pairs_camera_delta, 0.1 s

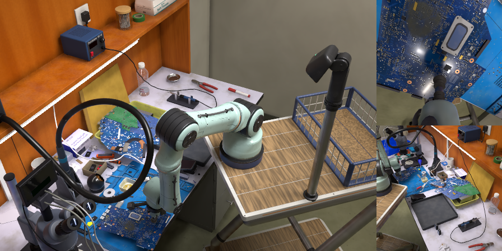R -134 375 1645, -11 72 69, -32 -68 66, 0. Camera 1356, -2 -78 -63

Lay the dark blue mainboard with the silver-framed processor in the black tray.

position x=+4 y=-47 z=-26 rotation rx=-0.4 ry=+1.5 rz=+1.4
